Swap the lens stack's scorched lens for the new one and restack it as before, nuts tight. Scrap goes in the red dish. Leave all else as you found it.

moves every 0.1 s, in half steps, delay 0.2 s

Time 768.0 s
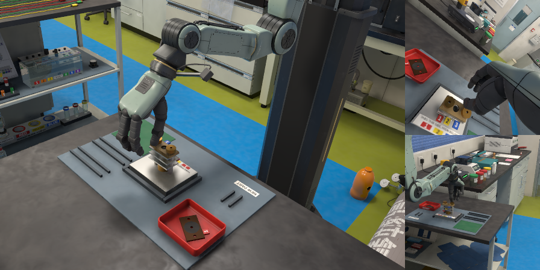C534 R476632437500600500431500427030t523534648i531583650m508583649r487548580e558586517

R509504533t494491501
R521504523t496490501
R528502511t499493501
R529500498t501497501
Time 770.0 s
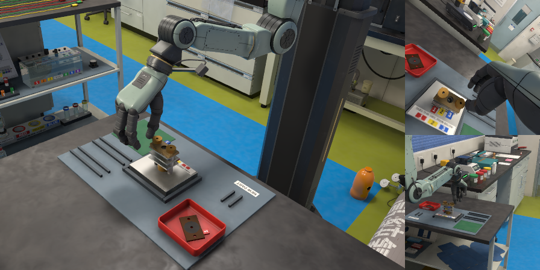C534 R474632443501600500431500427031t517533648i531583650m508583649r487548580e560587519

R528502488t503498500
R525502477t505499500
R517500470t506502500
R505500467t506504500
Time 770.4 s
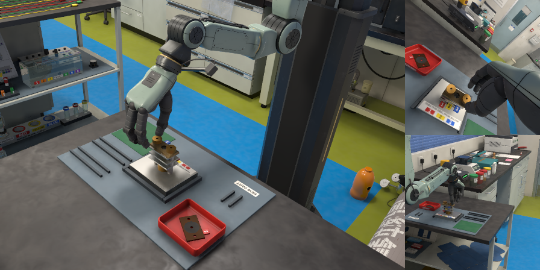C534 R480632444500600500431500427037t515526649i531583650m508583649r487548580e564588521

R492500471t504506499
R482500480
R475500491t500503500
R471498502t498501500
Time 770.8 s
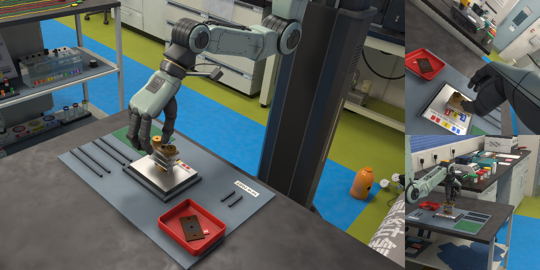C534 R482632438500600500431500427037t521527649i531583650m508583649r487548580e562587519

R473500514t496500500
R475500523t492500500
R482500532t491497500
R497500532t493495501
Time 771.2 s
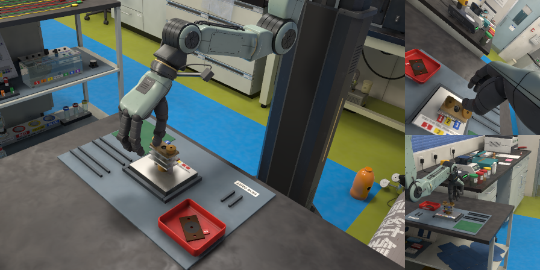C534 R476632437500600500431500427031t526533648i531583650m508583649r487548580e558586517

R509502531t494493501
R519502522t497493501
R525502509t502498500
R528500496t503501500
